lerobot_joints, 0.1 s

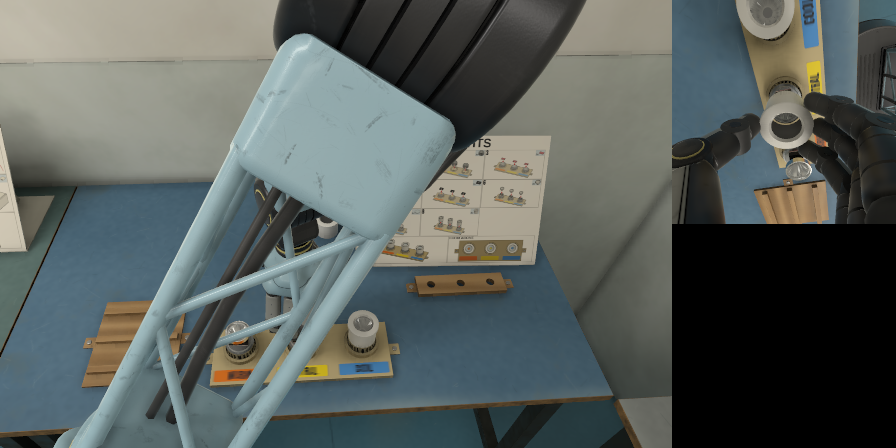R joints 65 33 48 134 -51 34 -142, 474 -183 132, -2 -2 -100, -97 24 1, 54, tips 0 -37 176, 30 29 176, 0 40 178, -30 29 177. Torso joints 542. Base. Camera -16 -194 873, 69 -7 -72, -8 -100 2
{"j1.pos": 64.7, "j2.pos": 33.4, "j3.pos": 48.3, "j4.pos": 134.0, "j5.pos": -50.9, "j6.pos": 33.7, "j7.pos": -141.6, "grip.pos": 35, "thumb_x.pos": 0.0, "thumb_y.pos": -36.9, "thumb_z.pos": 176.1, "index_x.pos": 30.3, "index_y.pos": 28.9, "index_z.pos": 176.5, "middle_x.pos": 0.0, "middle_y.pos": 40.1, "middle_z.pos": 178.2, "ring_x.pos": -30.3, "ring_y.pos": 28.8, "ring_z.pos": 176.9, "t1.pos": 541.5, "forward.pos": 0.0, "left.pos": 0.0, "turn_left.pos": 0.0}

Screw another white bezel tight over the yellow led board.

{"j1.pos": 64.1, "j2.pos": 33.8, "j3.pos": 47.5, "j4.pos": 134.1, "j5.pos": -51.6, "j6.pos": 33.2, "j7.pos": -141.0, "grip.pos": 25, "thumb_x.pos": 0.0, "thumb_y.pos": -28.9, "thumb_z.pos": 174.1, "index_x.pos": 30.3, "index_y.pos": 27.9, "index_z.pos": 176.3, "middle_x.pos": 0.0, "middle_y.pos": 27.1, "middle_z.pos": 176.2, "ring_x.pos": -30.3, "ring_y.pos": 27.8, "ring_z.pos": 176.9, "t1.pos": 541.5, "forward.pos": -0.1, "left.pos": 0.0, "turn_left.pos": 0.0}
